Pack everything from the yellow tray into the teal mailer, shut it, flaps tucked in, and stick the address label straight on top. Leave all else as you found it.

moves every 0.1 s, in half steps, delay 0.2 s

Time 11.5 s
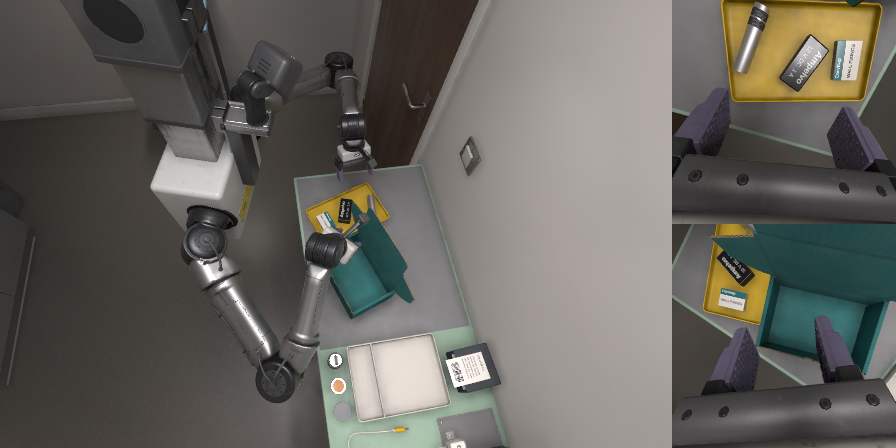C566 R523744343537581544576500435054e478746256 L530763412512593465405500467094e515741507

R536578425493524507500
R535576427493522507500
R535576427492522509500
R535574430493522507500
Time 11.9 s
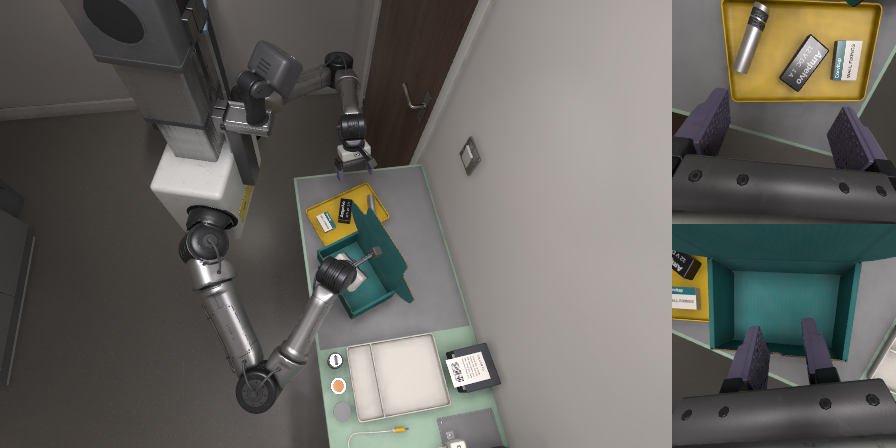C566 R530760327539586533564501423034e466750251 L530763412512593465405500467094e515741507

R532568435493520507500
R524552451496514507500
R514532468498510503500
R507514486
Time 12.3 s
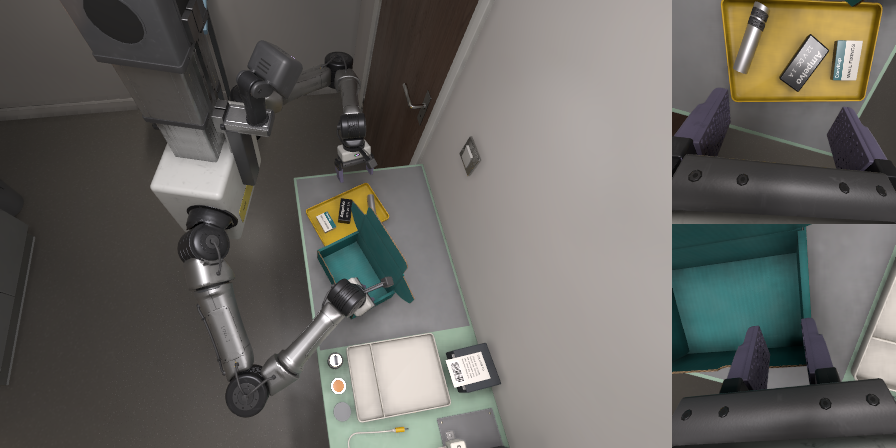C566 R537776312538590523552500415034e460753249 L530763412512593465405500467094e515741507

hold
hold
hold
hold
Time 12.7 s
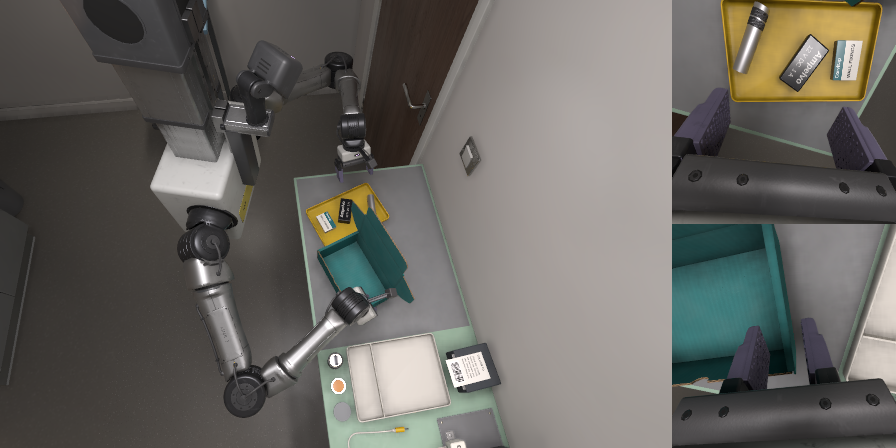C566 R539780308537591521548500412034e459754249 L530763412512593465405500467094e515741507

R500508500500500500495
R500516500
R500530500500500500495
R500540500500500500495
R497542501e493506500
